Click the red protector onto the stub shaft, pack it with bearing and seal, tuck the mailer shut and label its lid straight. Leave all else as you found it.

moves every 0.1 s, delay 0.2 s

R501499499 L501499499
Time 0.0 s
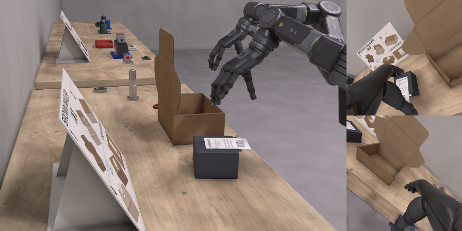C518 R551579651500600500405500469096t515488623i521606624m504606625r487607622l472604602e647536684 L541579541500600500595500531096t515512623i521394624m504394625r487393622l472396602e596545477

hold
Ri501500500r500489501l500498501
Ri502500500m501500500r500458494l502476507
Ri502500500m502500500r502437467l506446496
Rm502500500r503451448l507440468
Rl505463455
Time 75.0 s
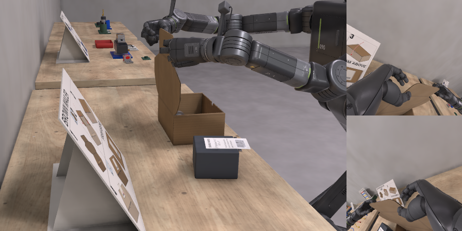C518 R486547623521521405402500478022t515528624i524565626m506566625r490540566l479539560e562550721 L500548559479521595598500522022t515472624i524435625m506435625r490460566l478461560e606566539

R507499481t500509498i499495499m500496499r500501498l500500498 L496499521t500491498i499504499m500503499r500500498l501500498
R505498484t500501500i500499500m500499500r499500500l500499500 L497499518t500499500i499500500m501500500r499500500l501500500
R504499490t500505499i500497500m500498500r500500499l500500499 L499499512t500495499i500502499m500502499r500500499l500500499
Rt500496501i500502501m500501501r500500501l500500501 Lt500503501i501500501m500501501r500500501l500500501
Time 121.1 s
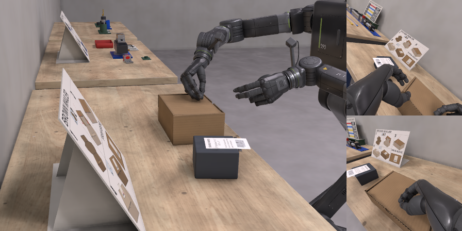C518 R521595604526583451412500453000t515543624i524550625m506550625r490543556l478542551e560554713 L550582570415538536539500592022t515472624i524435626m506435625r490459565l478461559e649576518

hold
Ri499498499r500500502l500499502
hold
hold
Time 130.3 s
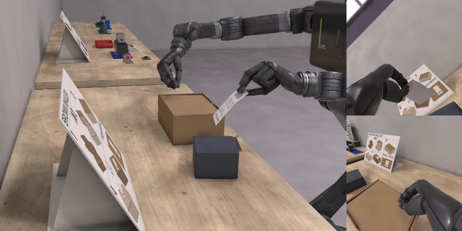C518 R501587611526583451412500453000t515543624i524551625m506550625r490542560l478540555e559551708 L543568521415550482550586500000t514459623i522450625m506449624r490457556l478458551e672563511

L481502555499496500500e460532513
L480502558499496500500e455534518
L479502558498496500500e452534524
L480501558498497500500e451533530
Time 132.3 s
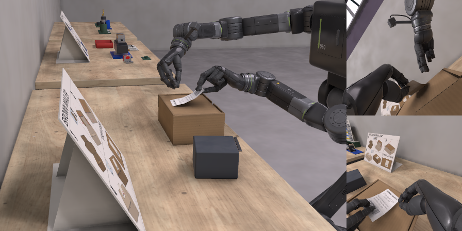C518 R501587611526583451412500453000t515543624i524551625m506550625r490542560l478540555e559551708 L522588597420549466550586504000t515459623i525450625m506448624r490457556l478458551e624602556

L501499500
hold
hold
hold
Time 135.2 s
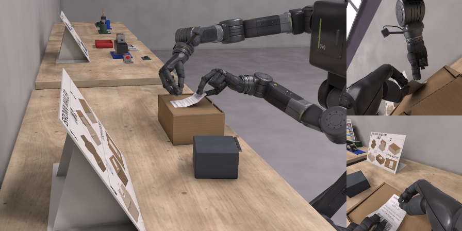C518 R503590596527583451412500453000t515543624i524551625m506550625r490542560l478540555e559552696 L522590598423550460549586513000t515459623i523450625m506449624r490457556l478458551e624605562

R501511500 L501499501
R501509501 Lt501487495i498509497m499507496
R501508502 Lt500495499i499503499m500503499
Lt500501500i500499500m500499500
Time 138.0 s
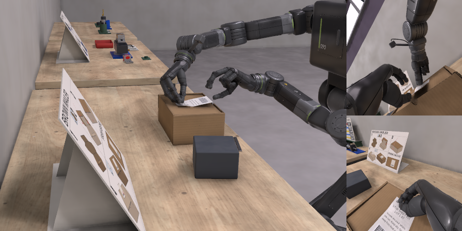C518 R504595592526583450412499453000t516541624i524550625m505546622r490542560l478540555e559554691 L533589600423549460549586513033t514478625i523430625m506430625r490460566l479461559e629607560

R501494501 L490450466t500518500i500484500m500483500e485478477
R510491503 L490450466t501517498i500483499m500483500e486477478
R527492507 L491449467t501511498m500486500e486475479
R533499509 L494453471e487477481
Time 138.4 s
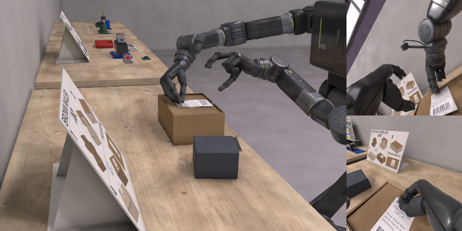C518 R504595592526583451412500453000t516541624i524550625m506548624r490542560l478540555e559554692 L532573589423550460549586513078t514501625i523408626m506408626r490460566l479461559e625601553

R521505506 L496462478i500497499e490481485
R507508502 L497476485
R501508500 L498489493
R501508500
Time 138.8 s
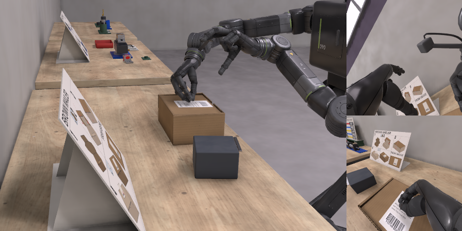C518 R513594594526583451412500453000t516541624i524550625m506549624r490542560l478540555e559553700 L529555577423550460549586512096t515512623i523396625m506394626r490460566l479461559e620592545

hold
R502503502
R502495501
R511492503
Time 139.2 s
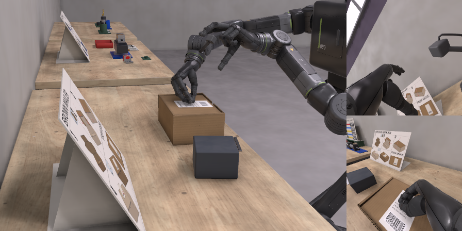C518 R513595594526583450412499453000t516541624i524550625m506547623r490542560l478540555e559554700 L528552576423550460549586513096t515512623i523395624m506394626r490460566l479461559e619590544

R527493507
R532499509
R520505506e501500511 L502498501
R507508502m500499500
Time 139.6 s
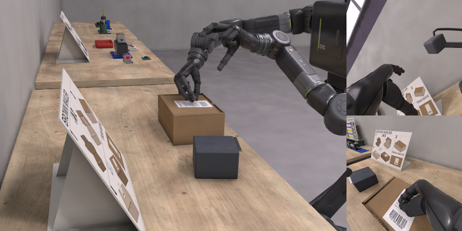C518 R518594595526583451412500453000t516541624i524550625m506549624r490542560l478540555e559553703 L527552575423550460549586513096t515512623i523395624m506394626r490460566l479461559e619591544

R501509500
R500508500
hold
R502503501
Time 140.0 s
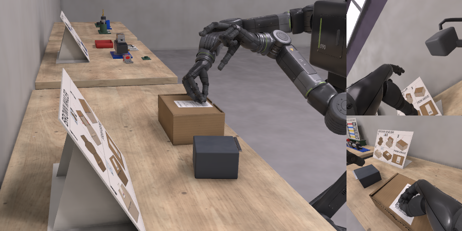C518 R523595596526583450412499453000t516541624i524550625m506548624r490542560l478540555e559553706 L528552576423549460549586513096t515512623i523395624m506394626r490460566l479461559e619590544

R502495501
R501485503t500498500i500503501m501506503r500500501
R499473508t499477504i503521504m502527506r500500502l500500502
R497464518t500453501i501546501m501543504r500500503l500500503
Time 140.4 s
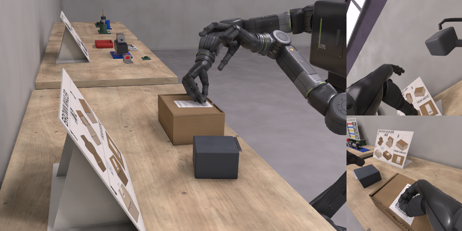C518 R523595596526583451412500453000t516541624i524550625m506548624r490542560l478540555e559553706 L528552575423550460549586513096t515512623i523395624m506394626r490460566l479461559e619590544

R494458530t501454499i500547498m500548499l500500503
R492455539t500468496m499531496r500500502e503477531
R491455542i498514496m499516496r500500502
R492461537l501500501
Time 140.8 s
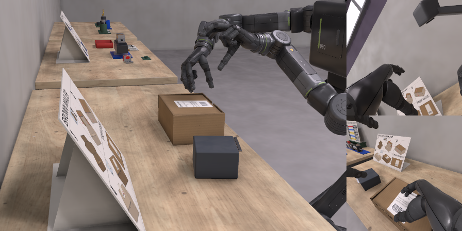C518 R521583603526583451412500453075t516501626i525592628m507590629r490542563l478540557e559547712 L528552575423549460549586513096t515512623i523395624m506394626r490460566l479461559e619590544

R494468529r500499501
R497479518i500501500r500499501
R499490508l500499501
hold
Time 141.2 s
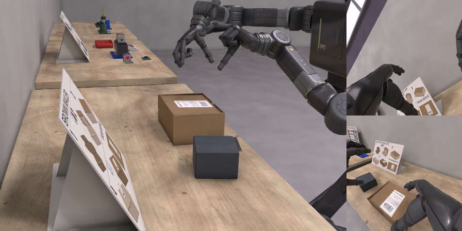C518 R518567618526583450412500453096t515488623i524606624m506606625r490541565l479540559e562540723 L528552576423549460549586512096t515512623i523395624m506394626r490460566l479461559e619590544

R501499500
hold
hold
hold
hold
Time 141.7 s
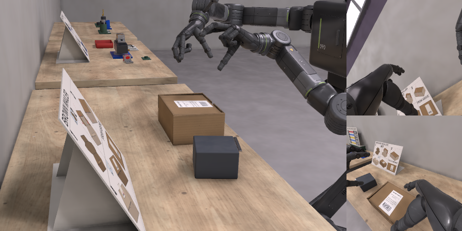C518 R517565620526583451412500453096t515487623i524606624m506606625r490540566l478539560e562539725 L528552576423549460549586513096t515512623i523395624m506394626r490460566l479461559e619590544

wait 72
R499505494t500510502i500496501m500495500
R496512487t500511502i500495501
R494517481i500495501m500495500
R493519479t500505500i500494500m500495500
R494519480t500504500i500495500m500495500
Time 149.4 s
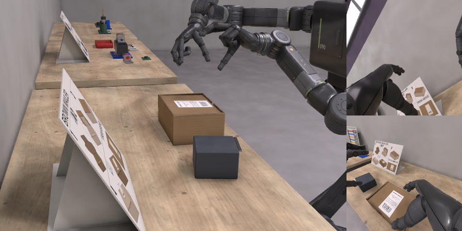C518 R516568617527583451412500453090t515496624i524601625m506602625r490540566l478539560e561540722 L528552576423549460549586512096t515512623i523395624m506394626r490460566l479461559e619590544

R494518480t499504500i500496500m500495500
R493519480t499505500i500495500m500495500e496506477
R493519480t500505500m500495500
R493519480t500504500i500496500m500495500
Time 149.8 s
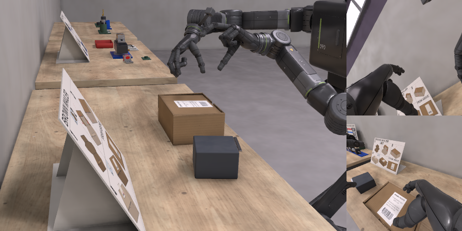C518 R513576608527583451412500453079t515502625i523595625m506596625r490540566l478539560e559544714 L528552576423549460549586513096t515512623i523395624m506394626r490460566l479461559e619590544

R494519480t500504500i500495500m500495500
R493519480t500504500m500495500
R493518480t500504500i500495500m500495500
R495516483t500504500i500495500m500495500
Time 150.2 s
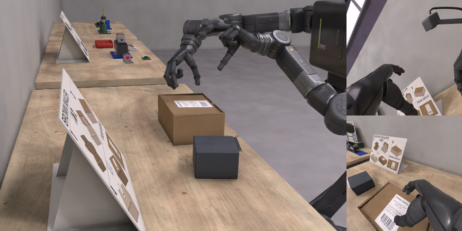C518 R509584600527583451412500453067t515507624i523589625m506589625r490540566l478539560e558547705 L528552575423549460549586513096t515512623i523395624m506394626r490460566l479461559e619591544

R496512487t500504500i500495500m500495500
R498506493t500504500i500495500m500495500
R500502498t500504500i500495500m500495500
R501503500t500504500i500495500m500495500
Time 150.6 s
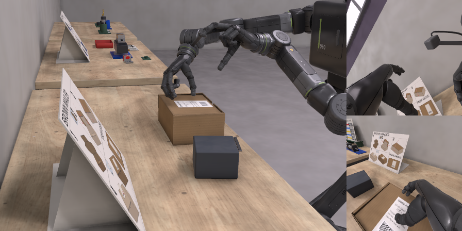C518 R507591593527583451412500453056t515512624i523583625m506583625r490540566l478539560e558551696 L528552575423550460549586513096t515512623i523395624m506394626r490460566l479461559e619591544

R501506501t500504500i500495500m500495500
R501508501t500504500i500495500m500495500
R500509501t500504500i500495500m500495500
R501509501t500504500i500495500m500495500
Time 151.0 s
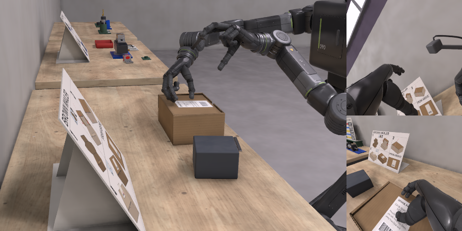C518 R507593593526583451412500453045t515517624i523576625m506576625r490540566l478539560e559552695 L528552575423549460549586513096t515512623i523395624m506394626r490460566l479461559e619591544

R501508501t500504500i500495500m500495500
R502508501t500504500i500495500
R502507501t500505500i500495500m500496501
R503500501t500505500i500495500m499496501
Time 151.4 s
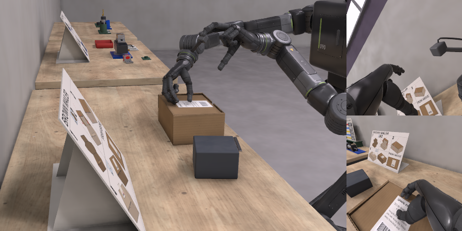C518 R506595593525583450412498453035t515521625i523570626m507572625r490540566l478539560e559554695 L528552576423549460549586513096t515512623i523395624m506394626r490460566l479461559e619590544

R507494502t500505500i500495500
R523493505t500505500i500495500m499495500e498491517
R537495509t500505500i500494500m500499500e498491528
R531502509t500505500i500494500
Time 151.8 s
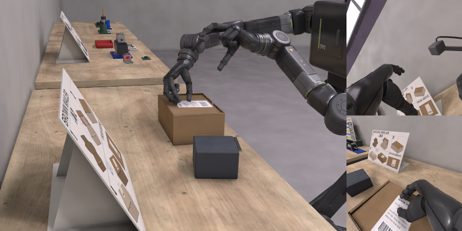C518 R508594593526583451412500453025t515527625i523564626m506569626r490540566l478539560e559554695 L527552575423550460549586513096t515512623i523395624m506394626r490460566l479461559e619591544

R515507505t500505500i500494500m500501500
R503509501t500505500i500494500
R500509499t500505500i500494500
Rt500505500i500495500
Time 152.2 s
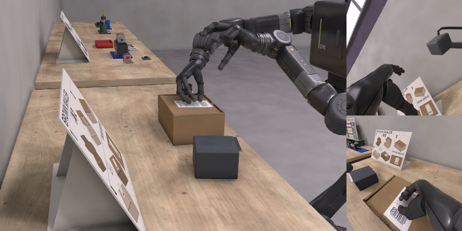C518 R517595596526583450412499453014t515533625i523556626m506568625r490540566l478539560e559552703 L528552576423549460549586512096t515512623i523395624m506394626r490460566l479461559e619591544

R502506501t500505499
R502500501t500505500
R505493502t500504500
R521493505t500501500i500499499
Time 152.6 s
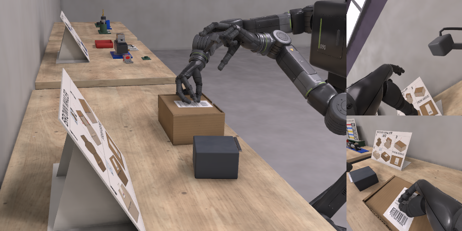C518 R517595595526583450412499453005t515539624i524551626m507567624r490540566l478539560e559553703 L528552576423549460549586513096t515512623i523395624m506394626r490460566l479461559e619591544

R536495509t500505498i499496498m500497499l500500499
R530502508t501511496i498494497m500493498r500500497l501500497e501499515
R514507504t502516493i498492496m500491497
R502509500t500500501i501500500m500500501r500500501l500500501
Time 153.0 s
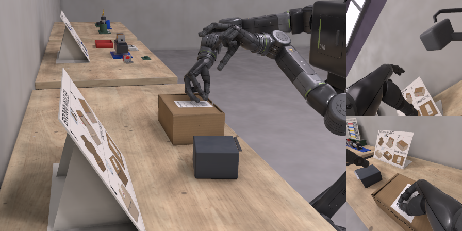C518 R526594597526583451412500453002t515542624i524550625m506566625r490540566l478539559e559552707 L528552575423550460549586513096t515512623i523395624m506394626r490460566l479461559e619591544

R500509500m500498502
R501506500l500500502
R501505501t501500500i499499500m500500503
R502499501m500499502
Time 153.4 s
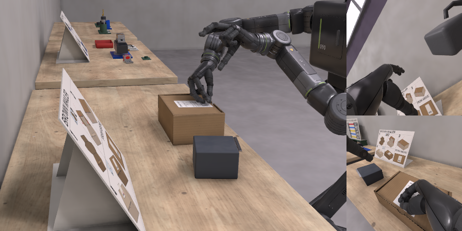C518 R527596597526583450412499453000t514543624i525551625m506558623r490540566l478539559e559553709 L528552575423549460549586513096t515512623i523395624m506394626r490460566l479461559e619591544

R502491501t501494500i500505500m500499502
R501482502t501489500i500510500m500505502
R499474505t501484500i500514500m500511500
R495469515t500482500i500517500m500515500
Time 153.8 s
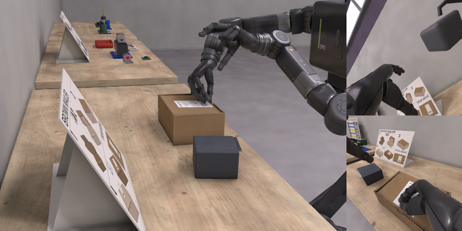C518 R527594598526583451412500453000t515540624i524553626m506557625r490540566l479539559e559552709 L527552575423550460549586513096t515512623i523395624m506394626r490460566l479461559e619591544

R490466525t500482500i500518500m500517500e501481519
R487464531t500482500i500519500m500517500
R486463531t500482500i500518500m500517500
R486464530t500482500i500518500m500517500
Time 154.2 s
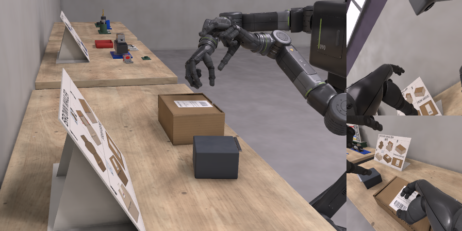C518 R524582605526583451412500453042t515519625i524575626m506576626r490540566l479539559e559546714 L528552575423549460549586513096t515512623i523395624m506394626r490460566l479461559e619591544

R487467529t500483500i500517500m500517500
R490473523t500483498i500516498m500517499
R494481516
R497489508m500505500
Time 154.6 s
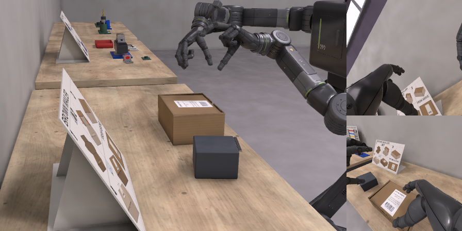C518 R519568617526583451412500453089t515495625i524599626m506598626r490540566l479539559e561540722 L528552576423549460549586513096t515512623i523395624m506394626r490460566l479461559e619591544

hold
hold
hold
hold
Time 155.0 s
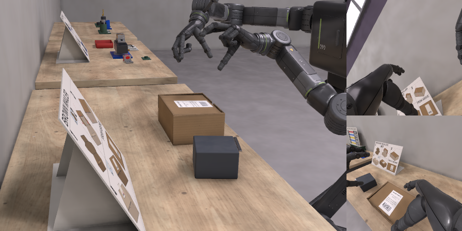C518 R517564620526583451412500453096t515488623i524606624m507606625r490540566l479539559e562539725 L528552576423549460549586513096t515512623i523395624m506394626r490460566l479461559e619591544

hold
hold
hold
hold
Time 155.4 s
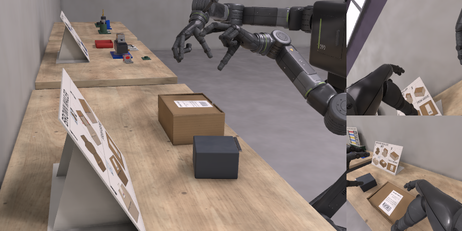C518 R517565620526583451412500453096t515488623i524606624m507606626r490540566l479539559e562539725 L528552576423549460549586513096t515512623i523395624m506394626r490460566l479461559e619591544

hold
hold
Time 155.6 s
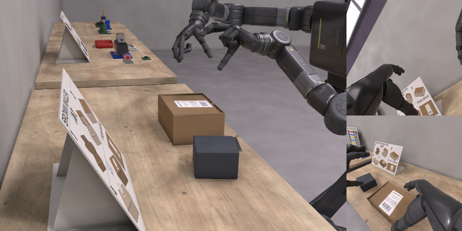C518 R517565620526583451412500453096t515488623i524606624m507606626r490540566l479539559e562539725 L528552576423549460549586513096t515512623i523395624m506394626r490460566l479461559e619591544

hold
hold
hold
hold
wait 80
done
